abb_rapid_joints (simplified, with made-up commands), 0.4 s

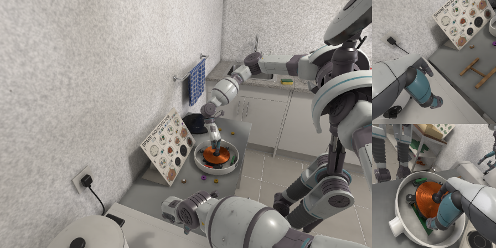R joints 88 43 -110 99 116 -50 -81, 526 -101 837, 0 -1 -100, -49 87 -1, 42, tips 21 17 153, 21 102 155, 9 56 79. L joints 28 93 -44 115 71 -27 14, 522 501 955, 1 0 -100, -95 31 -1, 50, tips 21 -10 153, 21 -106 155, 8 -54 93. Torso joints 550. Base. Camera 301 879 1702, 33 -76 -56, -93 -37 -4
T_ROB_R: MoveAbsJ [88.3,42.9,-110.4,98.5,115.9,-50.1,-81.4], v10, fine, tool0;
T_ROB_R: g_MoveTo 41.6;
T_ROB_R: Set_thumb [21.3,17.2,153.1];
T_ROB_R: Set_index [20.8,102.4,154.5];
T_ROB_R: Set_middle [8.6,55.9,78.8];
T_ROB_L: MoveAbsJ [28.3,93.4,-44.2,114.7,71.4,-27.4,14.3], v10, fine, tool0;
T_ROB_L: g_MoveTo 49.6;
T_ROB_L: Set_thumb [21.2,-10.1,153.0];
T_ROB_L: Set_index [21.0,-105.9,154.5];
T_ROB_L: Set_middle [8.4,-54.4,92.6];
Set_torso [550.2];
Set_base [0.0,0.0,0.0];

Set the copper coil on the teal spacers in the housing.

T_ROB_R: MoveAbsJ [87.8,42.8,-110.1,98.0,116.1,-50.3,-81.9], v10, fine, tool0;
T_ROB_R: g_MoveTo 26.1;
T_ROB_R: Set_thumb [23.7,46.6,147.2];
T_ROB_R: Set_index [24.7,71.6,149.7];
T_ROB_R: Set_middle [8.6,56.0,78.9];
T_ROB_L: MoveAbsJ [28.3,93.3,-44.2,114.6,71.5,-27.5,14.2], v10, fine, tool0;
T_ROB_L: g_MoveTo 49.4;
T_ROB_L: Set_thumb [21.2,-10.4,153.0];
T_ROB_L: Set_index [21.0,-106.1,154.5];
T_ROB_L: Set_middle [8.4,-54.0,91.8];
